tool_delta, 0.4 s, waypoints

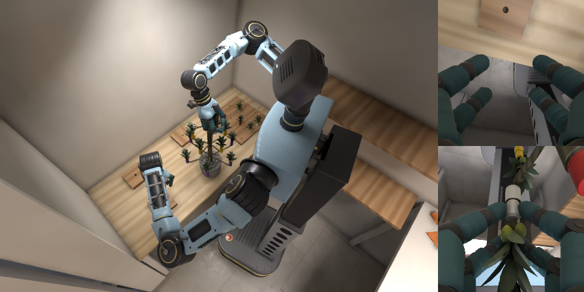R 1 741 577, 36 91 -20, 49 0 87, 7, tips 18 -10 131, 19 14 130, -19 5 129, -19 -7 129. L -233 956 424, 0 100 0, 50 0 87, 39, tips 19 28 131, 19 -28 131, -19 -28 131, -19 28 131. Base. Camera 1201, 1 83 56, 100 -1 0

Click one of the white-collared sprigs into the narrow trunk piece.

R498500496500499500493t501514493i502479489m500482489r500518490 L501500500500500500501t500500500i500500501m500500501r500500500 B500500500
